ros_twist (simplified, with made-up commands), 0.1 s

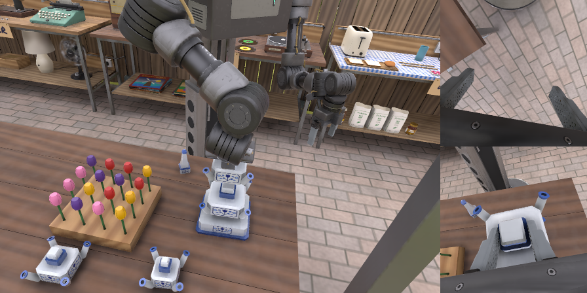R 449 -313 248, -52 49 -70, 67 74 1, 40. L 440 125 154, 0 0 -100, 0 100 0, 110. Camera 882 -688 691, -64 50 -59, 57 82 7

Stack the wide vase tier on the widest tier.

right_twist: {linear: {x: -0.001, y: 0.002, z: -0.087}, angular: {x: 0.00, y: 0.00, z: 0.00}}
right_gripper: {position: 0.030}
left_twist: {linear: {x: 0.000, y: 0.000, z: 0.000}, angular: {x: 0.00, y: 0.00, z: 0.00}}
left_gripper: {position: 0.110}
